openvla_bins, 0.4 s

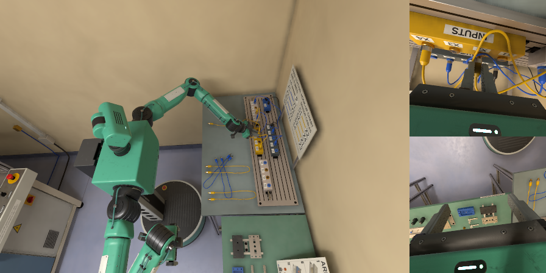R -116 440 844, 12 54 83, 0 -84 55, 110. L 354 -20 1421, 85 27 46, -3 -83 55, 13. Base. Camera 1298, -12 -55 -83

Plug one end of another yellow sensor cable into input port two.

128 128 128 128 128 128 255 129 133 135 128 128 128 0 128 128 128
